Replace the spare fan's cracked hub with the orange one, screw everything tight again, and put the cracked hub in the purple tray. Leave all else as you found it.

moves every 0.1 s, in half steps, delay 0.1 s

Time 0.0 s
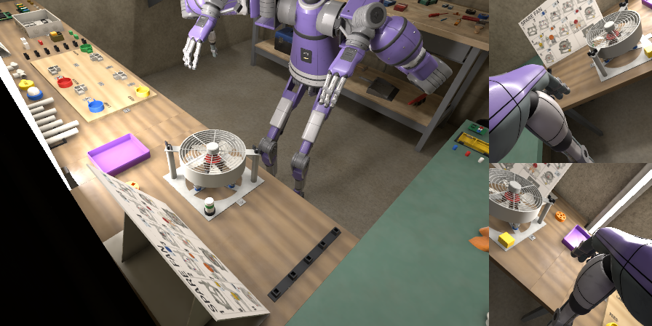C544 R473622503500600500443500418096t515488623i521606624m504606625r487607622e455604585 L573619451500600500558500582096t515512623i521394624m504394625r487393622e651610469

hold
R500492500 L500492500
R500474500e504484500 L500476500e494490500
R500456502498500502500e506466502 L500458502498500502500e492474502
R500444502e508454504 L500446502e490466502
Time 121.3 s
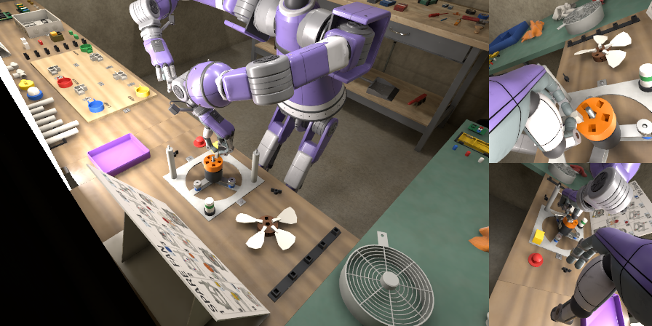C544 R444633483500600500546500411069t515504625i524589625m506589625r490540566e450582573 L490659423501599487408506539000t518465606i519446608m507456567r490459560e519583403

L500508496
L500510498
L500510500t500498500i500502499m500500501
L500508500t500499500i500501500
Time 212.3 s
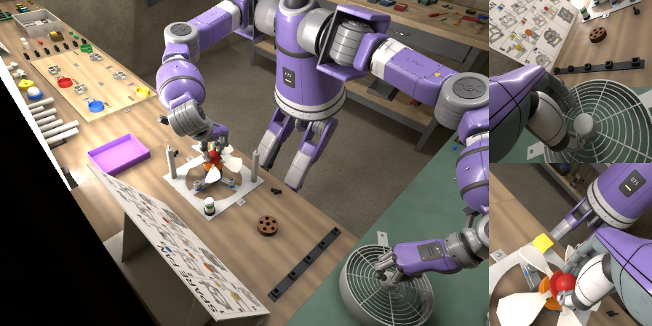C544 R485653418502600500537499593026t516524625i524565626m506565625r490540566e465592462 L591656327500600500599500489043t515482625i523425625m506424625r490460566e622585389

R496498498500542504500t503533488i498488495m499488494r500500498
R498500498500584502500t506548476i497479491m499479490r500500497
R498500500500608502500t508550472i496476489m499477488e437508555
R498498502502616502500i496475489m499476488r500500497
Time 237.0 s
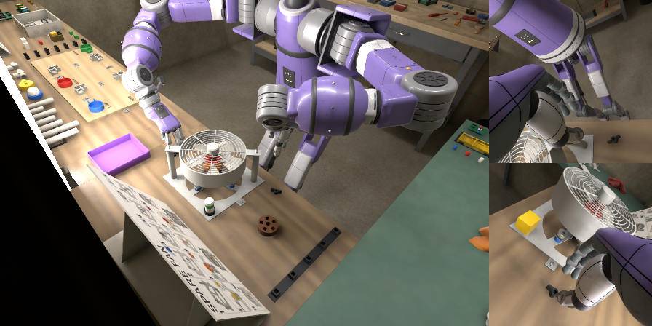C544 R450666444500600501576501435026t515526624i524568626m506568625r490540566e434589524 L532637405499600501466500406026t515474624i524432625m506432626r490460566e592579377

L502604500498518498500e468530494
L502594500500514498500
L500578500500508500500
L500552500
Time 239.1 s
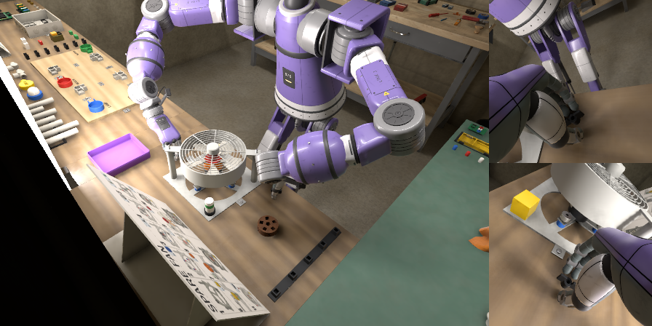C544 R449677444500600500567500426025t515527624i524567626m506567625r490540566e434594524 L534677404500600500472500404026t515474624i524433625m506433626r490460566e586594377

Rt500504500i500494500m500495500 Lt500496500i499506500m500506500
Rt500504500i500494500m500495500 Lt500496500i500505500m500506500
Rt500504500i500494500m500494500 Li500506500m500506500
Rt500504500i500494500m500494500 Lt500496500i500506500m500506500
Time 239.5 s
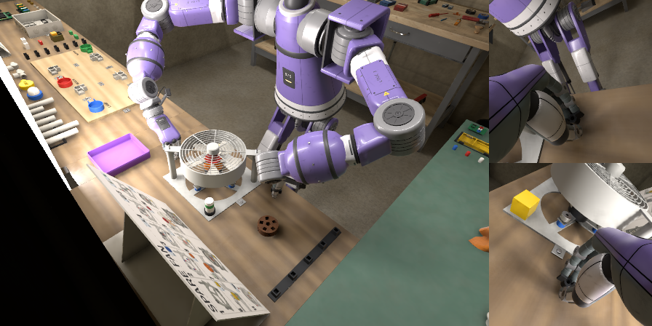C544 R449677444500600500567500426013t515532624i524560626m506561626r490540566e434594524 L534677404500600500472500404014t515469624i523440626m506440626r490460566e586594377

Rt500504500i500494500m500494500 Lt500496500i500506499m500506499
Rt500501499i499498499m500499499 Lt499500500i500503500m500504500
Rt500507498i499497498m500498498r500500499 Lt500494498i499503499m500502498r500500499
Rt501513495i498495497m499496497r500500497 Lt501488496i499504498m499504497r500500497
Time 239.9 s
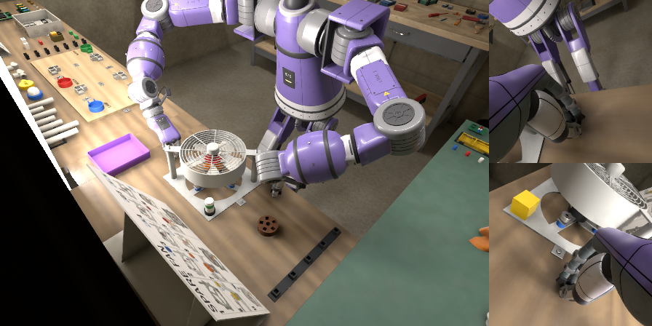C544 R449677444500600500567500426008t515533625i524555626m507556626r490540566e434594524 L534677404500600500472500404008t515468625i524445626m507446626r490460566e586594377

Rt502516495i498493497m499494497 Lt502486496i499505498
Rr500500497 Lr500500497
Rt502513496m500493497r500500497 Li498507498m500505498r500500497
Rt501508498i499495499m500495498 Li498509497r500500497
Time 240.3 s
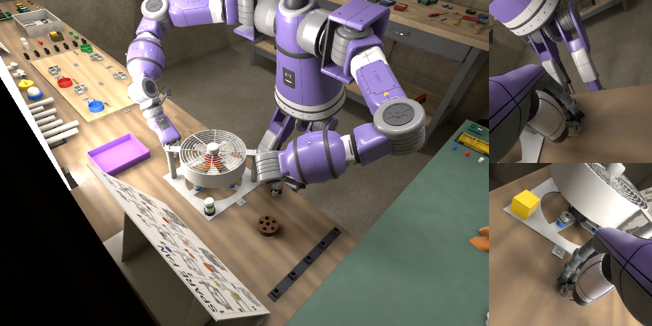C544 R449677444500600500567500426005t515536624i524555625m506556625r490540563e434594524 L534677404500600500472500404005t515465624i524444626m506446625r490460563e586594377

Rr500500497 Lr500500497
Rr500501497
R500496500t501509497i499495498 L500496500t501488496r500499497
R500474500t501510497r500501497 L500474500m500505498
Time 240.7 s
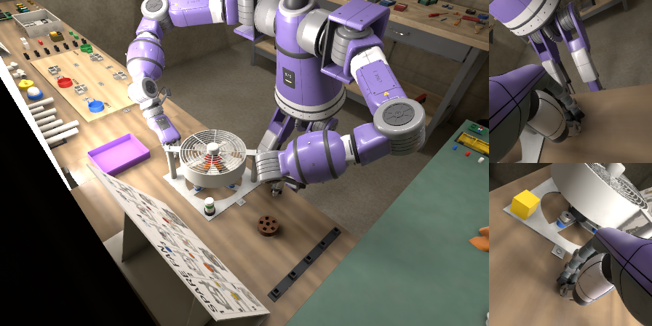C544 R449677444500600500567500426006t515535624i524555626m506556625r490541559e434594524 L534677404500600500472500404005t516465624i525444626m506446625r490460560e586594377

R500448500 L500448500500498500500t501487496r500499498e514474499
R500424500500498500500 L500434500498486500500r500499498e526466501
R500410500500494498500r500501499 L500430502500472500500
R500398500500492498500e499454514 L500430500500464500500i497509496r500499499
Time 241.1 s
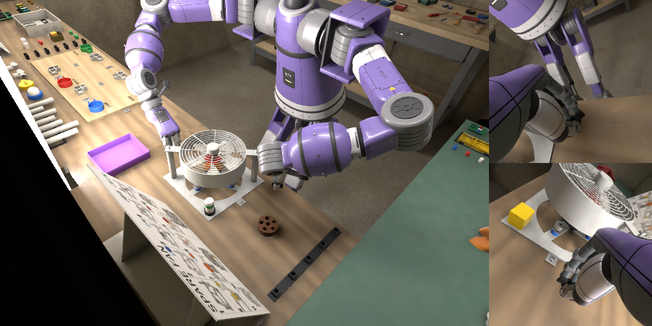C544 R449668444500600500567500426006t515535624i524555626m506556625r490542556e434589527 L533668404499600500475499403004t516465624i525444626m507446625r490458557e589590377

R500394498500492500500e500450510 L500428500500462500500
R501394488502492500500t502512497i499494498r500501500e502452498 L500430500500462498500
R505406472502490500500t502513495i499493497m500494497e501462478 L500432500502462500500
R511438439502490500500t502514495e501476440 L498434502502462500500
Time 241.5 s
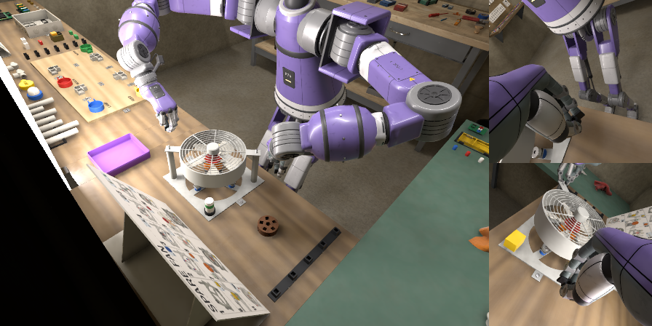C544 R449645443500600500572500430005t515535624i524555626m506556625r490543556e434579529 L534653404500600499502499400005t516465624i524444626m507447625r490458556e600584379

R516470413500490500500t501509497i499495498m500495498e504492412 L494438504500462500500
R517488403500492500500e509502399 L484446509500462500500
R514504415500494498500t501510497i498495498m500494497e514508411 L477462517502462500500
R511514435t501512496i498494498 L465472526500462500500
